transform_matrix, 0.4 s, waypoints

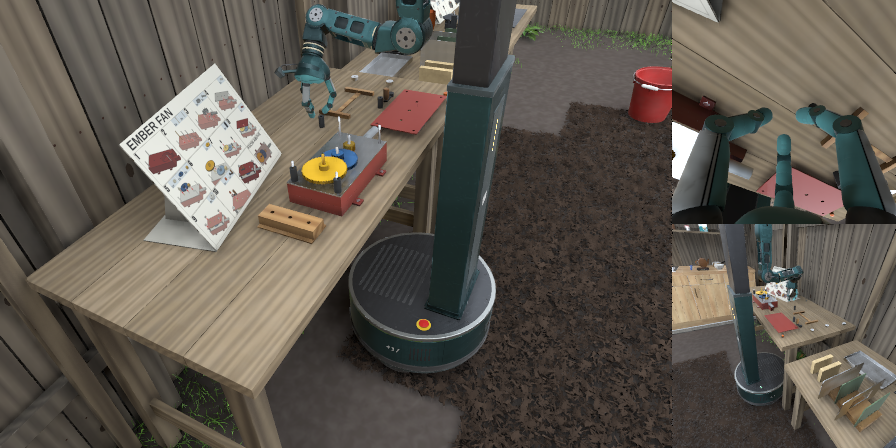R 328 82 908, -1 2 -100, 6 -100 -2, 33, tips 0 -25 153, 22 13 152, -22 12 152. Base. Camera -361 1184 1543, 39 -66 -64, -88 -46 -6
matrix: 0.998 0.061 -0.007 0.328 0.061 -0.998 0.017 0.082 -0.006 -0.017 -1.000 0.908; gripper: 0.033; thumb: 0.000 -0.025 0.153; index: 0.022 0.013 0.152; middle: -0.022 0.012 0.152
base: 0.000 0.000 0.000

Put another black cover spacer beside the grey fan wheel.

matrix: 1.000 -0.012 0.001 0.345 -0.012 -1.000 -0.001 0.030 0.001 0.001 -1.000 0.892; middle: -0.021 0.012 0.152
